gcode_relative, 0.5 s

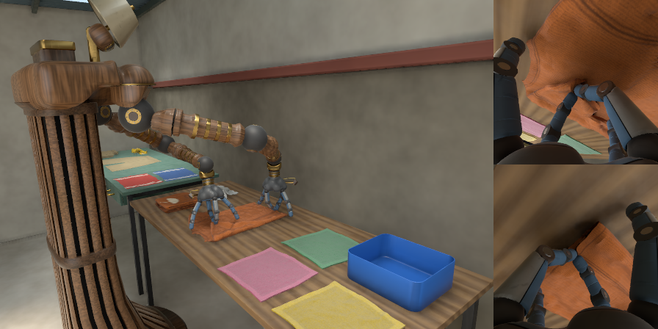R 788 -225 31, 0 0 -100, -100 1 0, 0, tips 0 -11 176, 116 0 176, 2 4 171, -126 0 173. L 445 -159 38, -8 -32 -94, 24 91 -33, 0, tips 0 10 176, 117 0 176, 0 -9 175, -116 0 177. Base. Camera -379 -1419 649, 62 75 -22, 77 -64 -4

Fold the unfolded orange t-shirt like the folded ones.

T1 G91 G1 X1.8 Y-0.2 Z1.0 A0.0 B0.0 C0.0 S25.0
T1 M100 (thumb) 0.0 -23.8 8.3
T1 M100 (index) 22.8 0.0 -15.7
T1 M100 (middle) 0.3 27.6 11.4
T1 M100 (ring) -13.8 0.0 -10.4
T2 G91 G1 X-0.5 Y8.5 Z0.4 A3.0 B-0.6 C0.0 S26.7
T2 M100 (thumb) 0.0 23.8 8.5
T2 M100 (index) 22.8 0.0 -15.6
T2 M100 (middle) 0.1 -29.4 12.8
T2 M100 (ring) -21.9 0.0 -15.3
